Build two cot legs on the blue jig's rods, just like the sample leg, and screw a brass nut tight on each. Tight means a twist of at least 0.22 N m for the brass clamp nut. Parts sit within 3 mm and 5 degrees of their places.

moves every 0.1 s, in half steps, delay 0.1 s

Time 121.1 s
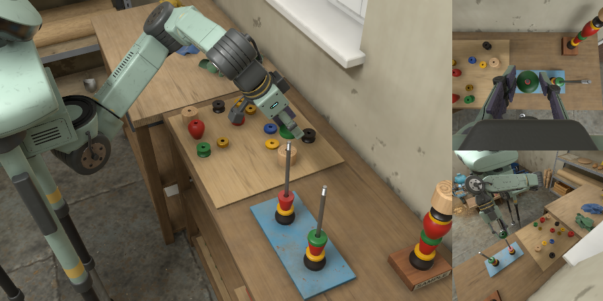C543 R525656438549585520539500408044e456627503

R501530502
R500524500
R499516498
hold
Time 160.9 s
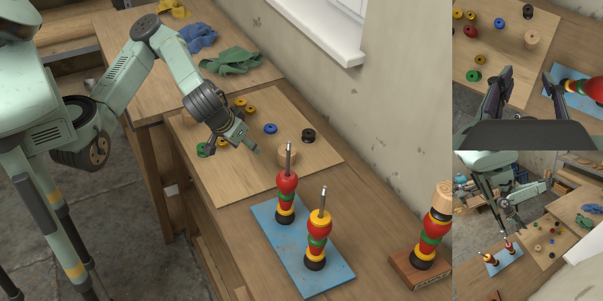C543 R501694470536586537572500431056e440645526

R493522606500482500500e411500535
R495522606500484500500e414494526
R495518606502484499500
R495518606500484500500
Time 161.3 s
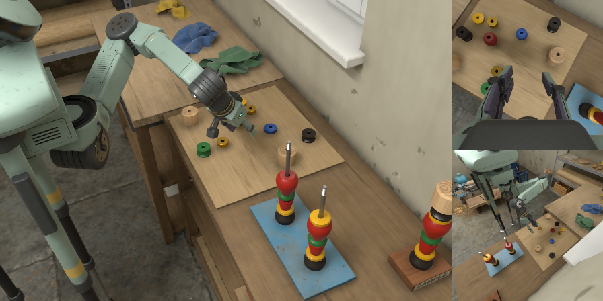C543 R499699493531585542580500440056e422647534

R495520606500484500500
R496522605502484499500
R496520605502484499500
R496518603500484500500e456522509
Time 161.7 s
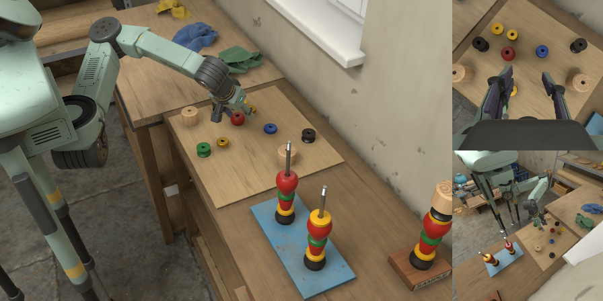C543 R497704519525585546587500452056e405652538

R495520606500484500500e460522508
R495520606502484499500e464520506
R494520604502484499500e474520505
R498522603500484500500
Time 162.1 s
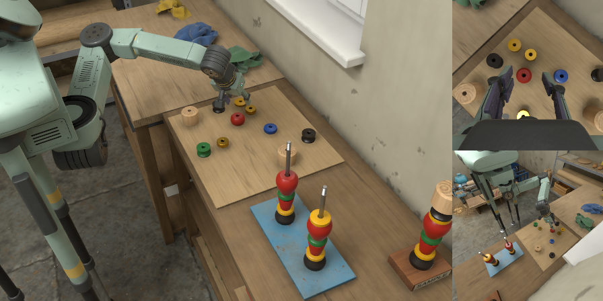C543 R496708538520585548592500461056e399655539

R499530600502486499500
R502538584502490499500
R504536560
R507530532
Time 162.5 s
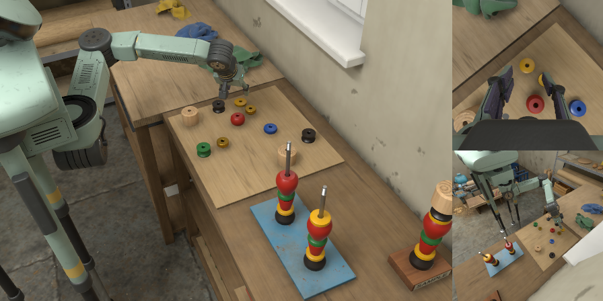C543 R495716560515585550595500470056e396661540

R505516509
R503506501
hold
R500500500500498500500
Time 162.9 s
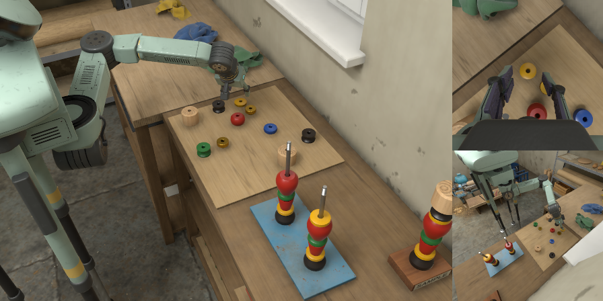C543 R496718561516585550595500469056e396662540

hold
R502500499500500500500
hold
hold
R502512506
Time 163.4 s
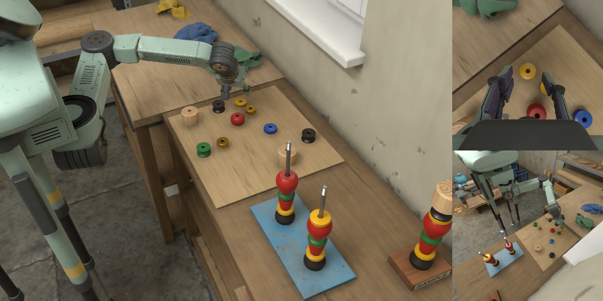C543 R496718561516585550595500470056e397662540

R505528513
R507542521
R511548526
R508540523
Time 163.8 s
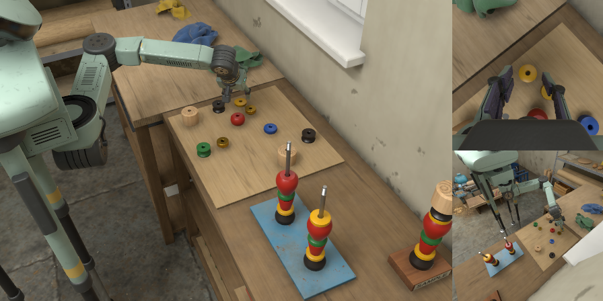C543 R497725564515585550595500470056e398666541

R505524515
R502510506e503514501
R501502502500500500478
R500502500
